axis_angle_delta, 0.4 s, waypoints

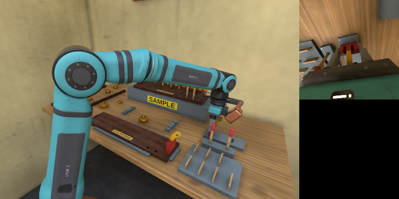R 744 -76 56, 0 0 -100, 91 41 0, 55. Base. Camera 147 -459 479, 48 78 -41, 85 -52 1

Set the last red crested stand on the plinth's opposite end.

position: -3.8 3.8 3.9; rotation: 0.00 0.01 1.00 15.4; gripper: 4.5
